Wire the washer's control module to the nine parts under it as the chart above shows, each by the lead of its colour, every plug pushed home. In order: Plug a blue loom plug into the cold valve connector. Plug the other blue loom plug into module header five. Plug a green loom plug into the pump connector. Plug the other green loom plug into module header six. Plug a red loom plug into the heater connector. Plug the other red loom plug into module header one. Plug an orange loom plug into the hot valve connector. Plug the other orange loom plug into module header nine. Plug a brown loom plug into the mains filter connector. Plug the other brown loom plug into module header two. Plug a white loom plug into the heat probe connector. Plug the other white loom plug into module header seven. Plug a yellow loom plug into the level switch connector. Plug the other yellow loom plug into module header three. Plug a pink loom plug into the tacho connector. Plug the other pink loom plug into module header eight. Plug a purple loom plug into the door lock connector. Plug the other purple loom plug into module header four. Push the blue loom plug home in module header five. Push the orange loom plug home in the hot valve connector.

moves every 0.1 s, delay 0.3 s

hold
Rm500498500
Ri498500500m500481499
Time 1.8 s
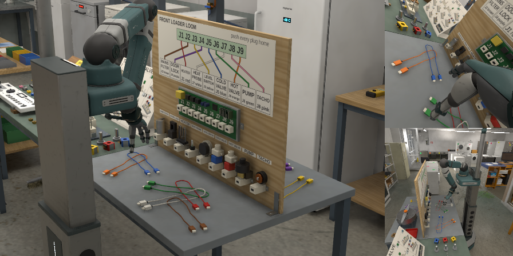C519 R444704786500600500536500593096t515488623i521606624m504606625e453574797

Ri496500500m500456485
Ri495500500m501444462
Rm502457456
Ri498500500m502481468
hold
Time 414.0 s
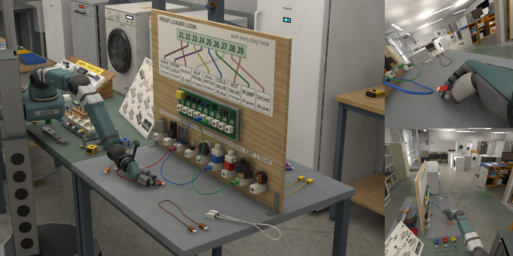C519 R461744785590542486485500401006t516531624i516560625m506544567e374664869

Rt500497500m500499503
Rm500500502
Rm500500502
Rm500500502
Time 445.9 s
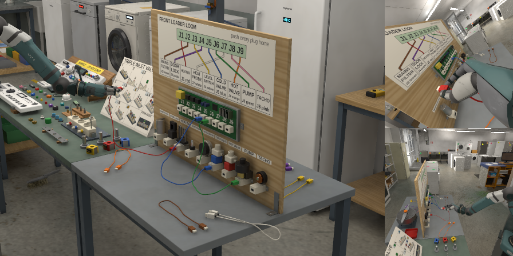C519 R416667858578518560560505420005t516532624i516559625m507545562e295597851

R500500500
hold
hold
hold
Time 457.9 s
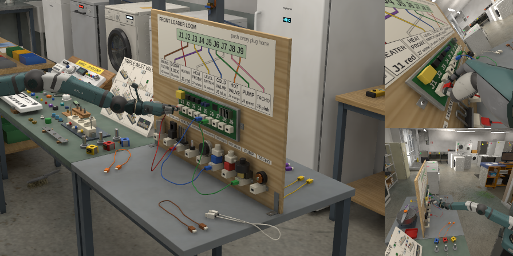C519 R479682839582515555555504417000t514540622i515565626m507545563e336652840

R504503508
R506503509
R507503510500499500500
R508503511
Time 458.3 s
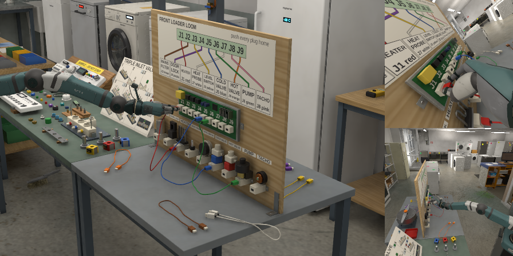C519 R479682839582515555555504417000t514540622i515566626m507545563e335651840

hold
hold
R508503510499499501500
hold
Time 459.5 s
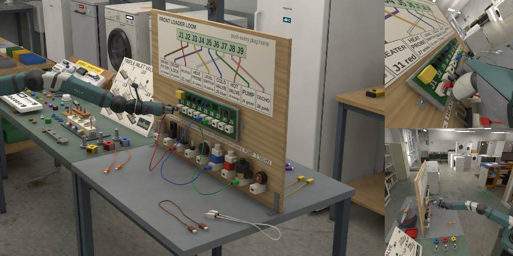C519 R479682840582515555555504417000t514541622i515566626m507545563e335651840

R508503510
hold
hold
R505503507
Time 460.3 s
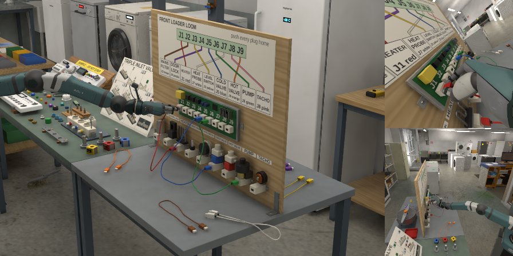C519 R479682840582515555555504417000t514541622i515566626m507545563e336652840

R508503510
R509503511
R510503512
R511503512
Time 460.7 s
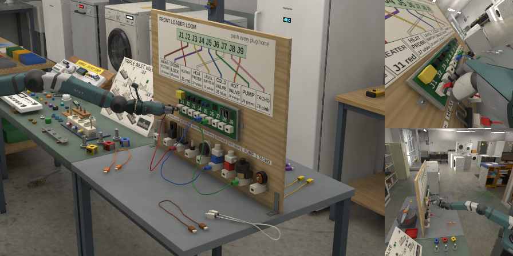C519 R479682840582515555555504417000t514541621i515566626m507545563e336652840

R510503511500499500500
hold
hold
hold
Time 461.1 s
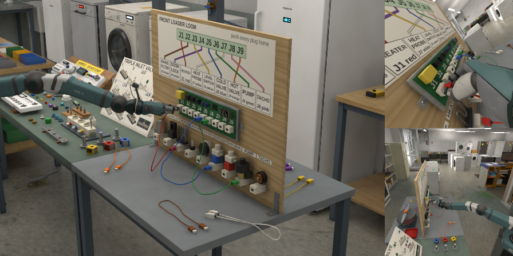C519 R479682840582515555555504417000t513540622i515566626m507545563e336654840

hold
hold
hold
hold
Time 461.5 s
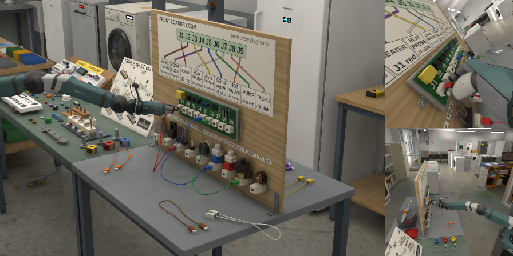C519 R479682840582515555555504417000t513540622i515566626m507545563e336654840

hold
R511503513
R512503514
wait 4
R509503509
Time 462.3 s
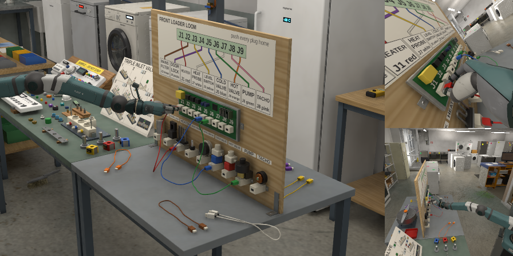C519 R480682840582515555555505417000t513540622i515565626m507545563e336655840

R506503505t508535479i511451472
R503503502500500500500t507530484i509456478m500500499
R501503500t506526488i508460482
R501502499t505519492i506469488m500500502
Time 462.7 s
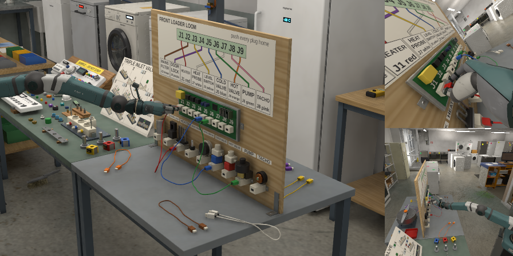C519 R480682840582515555555505417000t513540622i515565626m507545563e336654840

Rt502504499i502488496m499499508
R501502501500500500500t501493501i500502499m499499507
Rt501492501i500504499m499499509
Rt502492501i500504500m500500507
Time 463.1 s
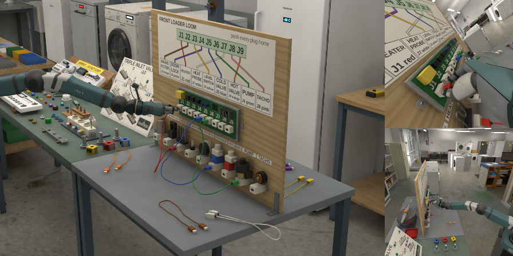C519 R479682839582515555555504417002t514537623i515563626m507545562e335652840

R500500501t501495500m500500507
Rt500499500m500501505
R501500501i500499500m500501505
R501500502
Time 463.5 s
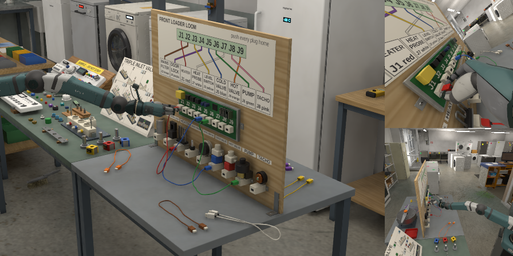C519 R480683839582515555555505416009t515530624i515564625m506543571e336653840

hold
R501500502m500501502
hold
R501501501499500500500
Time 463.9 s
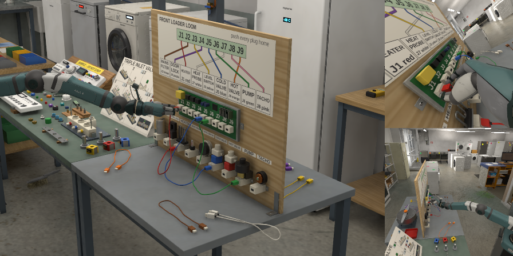C519 R480683839582515555555505416012t515527624i516566625m506543575e336653840

R499501498498500499500m499501501
R497502495497500497500
R497502495m499502500
R499501498499500499500m500501500
Rm500501499
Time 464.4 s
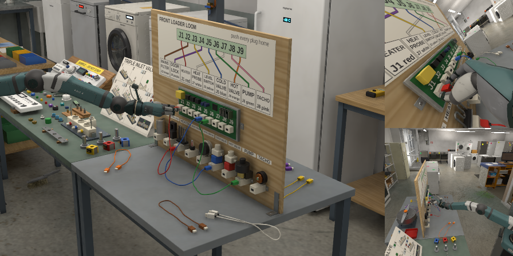C519 R479683838582516554555502416012t515527624i516565625m506543576e335652839

hold
Rm500500499
Rt500503500i500497500
Rt500505500i500496500m500499500
Ri500495500m500499500
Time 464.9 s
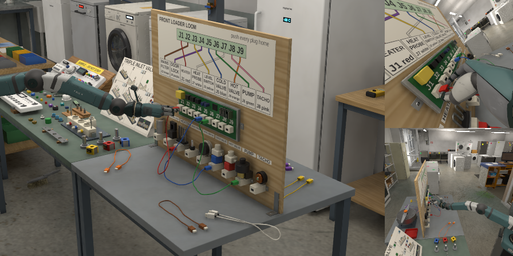C519 R479683837583515554555500416013t515527624i516565625m506545575e335651839

Rt500504500i500495500
Rt500499500i500495500
Rt500509497i501491497m500500499
Rt502522493i504480492m500500497
Rt504532487i506471486
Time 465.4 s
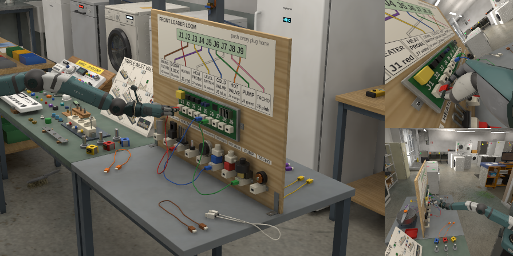C519 R479683837583515554555500416007t515531625i516562626m506544575e335651839

Rt503532487i505471486m500500497
Rm500500497
Rm500500497
Rm500500497
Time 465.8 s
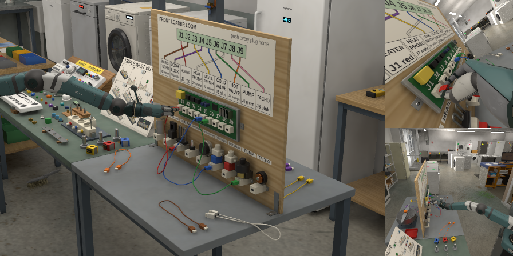C519 R479683837583515554555500416004t516532624i517559625m506544572e335652839

Rm500500497
hold
R501499501m500500497
R502499502
R504500503m500500497
R505500504
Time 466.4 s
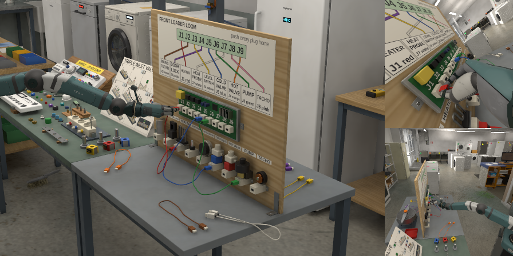C519 R479683837583515554555500416004t515533624i516559625m506544567e335651839

R506500505m500501497
R507501505500499500500
R507501505
R508501505
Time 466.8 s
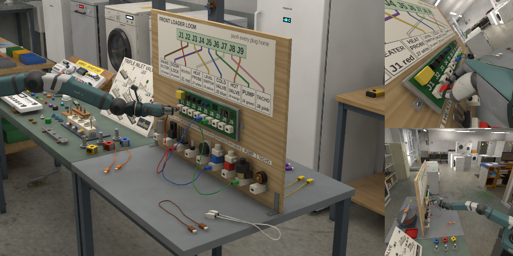C519 R479683837583515554555500416004t514533624i516559625m506544565e336653839

R508501506
hold
R506502505
hold
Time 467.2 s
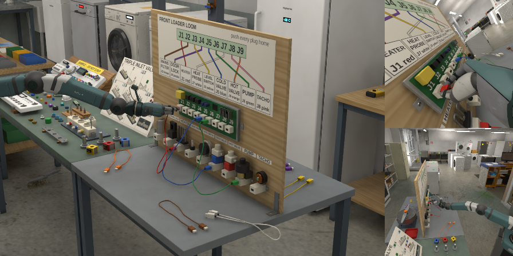C519 R479683838583515554555500416004t513533624i516559625m506545562e336654839

R506502504
R504502503t505525490i504476489
R502502502499500500500t505523492i504478491
R501501501t504521493i503480492
R500501500t503517495i503483494
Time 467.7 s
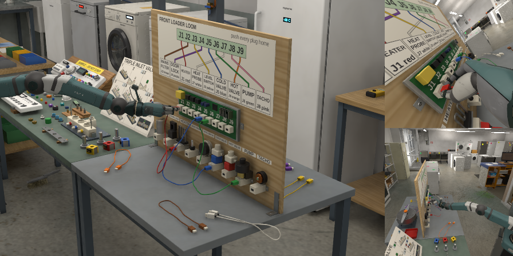C519 R480683838583515554555500417004t513533624i516559625m506545562e336654839

Rt501507498i501492498
Rt500499500i500501500
R500501500t500497500i500502500
Rt500496500i500504500
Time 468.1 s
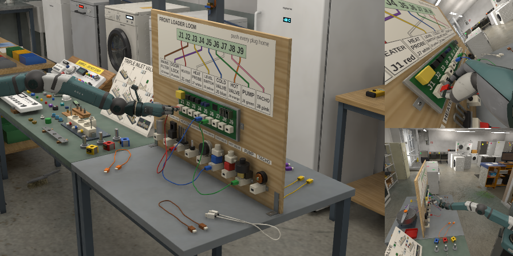C519 R479683838583515554555500416005t514532624i516560626m506545562e336653839

Rt500496500
Ri500503500
R500500500t501499500m500499505
Ri499501500m500499504
Rm500499508
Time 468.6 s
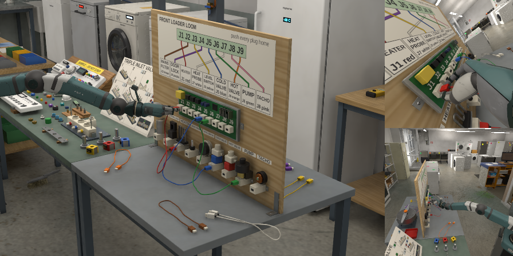C519 R479683838583515554555500416010t513529624i516563626m506545562e335653839

Rm500500504
R500500501m500500503
Rt501501500m500500503
R500500501m500500504
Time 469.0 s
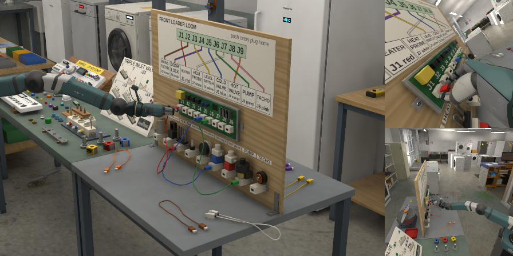C519 R479683838583515554555500416012t514527624i515565626m506544567e336653839

Rm500500505
Rm500501506
Rm500501506
hold
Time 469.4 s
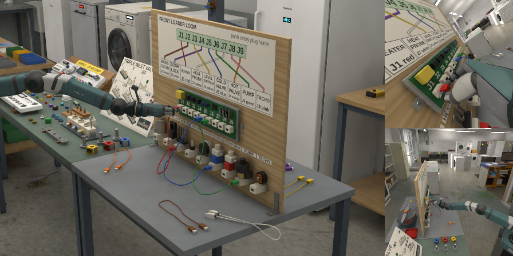C519 R479683838583516554555500416011t515528624i515566626m506543571e336653839

hold
hold
hold
Rm499500501
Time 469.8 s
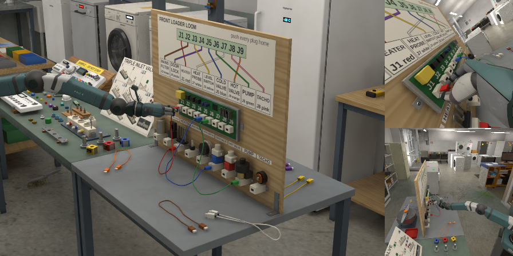C519 R479683838583515554555500416011t515528624i515565626m507544576e336653839

R500500500m499500500
R492499495500501500500
R481497488500502500500t500497500i500503500
R468495481499503501500t500496500i500505500m500500499
R457494477498503503500t500496500m500500498
R455490489492501509500
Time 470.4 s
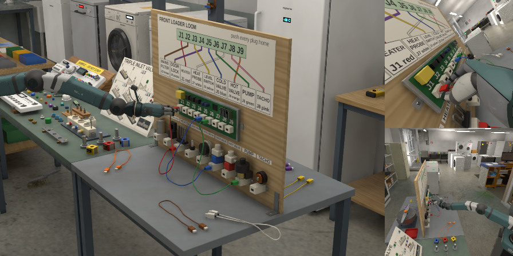C519 R478683837583516554554500416011t515528624i515565626m506543576e335650839

R459486506486497516500
R465484517483494521500
R469484520483492522500
R470484520483490521500
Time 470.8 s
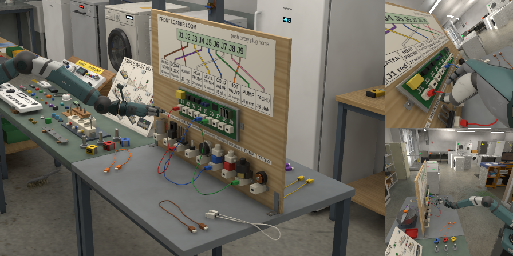C519 R461680829583523550552498414017t515524624i515570626m506544575e326629837

R470484520484489520500
R470484520484487521500
R471485519485486521500
R471486518486485520500
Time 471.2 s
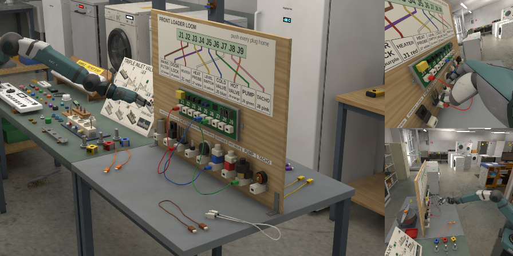C519 R447675837565558549562496422018t515524624i515570626m506544575e313612840

R471486517486484519500
R472485516487483519500
R473487516489483518500
R477489514491486515500
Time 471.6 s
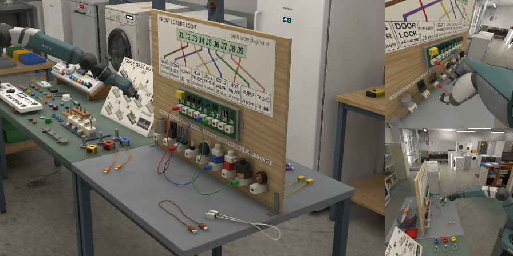C519 R434671843539581544575500434018t515524624i515570626m506544575e305605842

R483492510494489512500
R490496506496493507500
R497499503
R500499501500500501500
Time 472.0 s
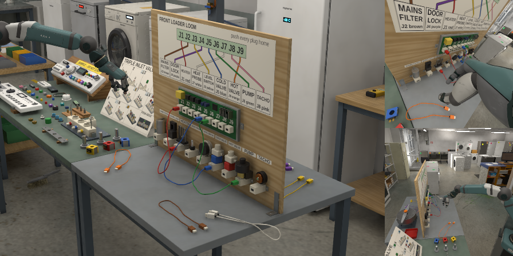C519 R420665850503594533588513455018t515524624i515570626m506544575e303603844

R500500501
B500500500
B497500495
B489500484
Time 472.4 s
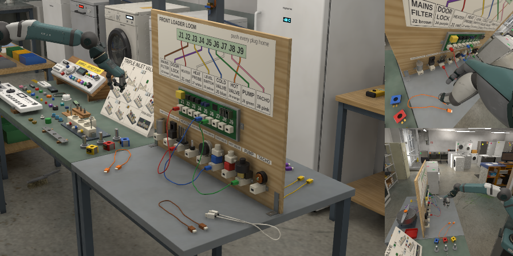C519 R417664851495595530590517459018t515524624i515570626m506544575e303603845

B478501467
R500499496 B468502448
B460503434
R500500498 B454504426
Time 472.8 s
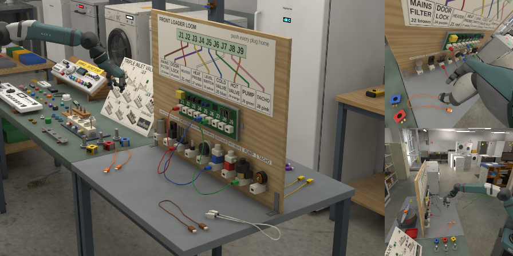C519 R417664851495595530590518459018t515524624i515570626m506544575e303603843

B449505419
B445506416
B443507417
B443507419
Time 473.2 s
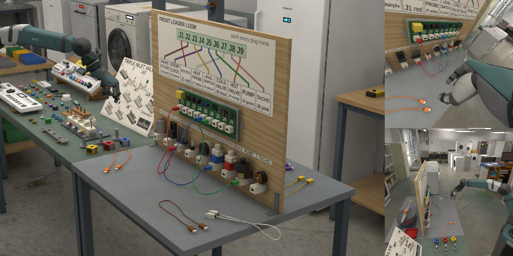C519 R416664814499595530584518448018t515524624i515570626m506544575e302603818

R499499500 B446506426
B451506434
B457505443
R500500501 B464504455
